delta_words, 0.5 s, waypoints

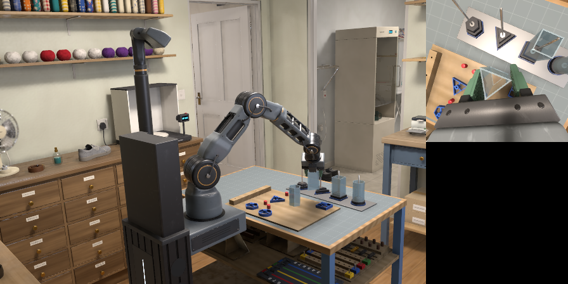R 421 552 1742, 17 82 55, 96 0 -30, 49. Base. Camera 695, -1 22 98, 100 6 0

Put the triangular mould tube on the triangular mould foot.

R right 61 up 87 away 95 cw 3 close 6 B500500500
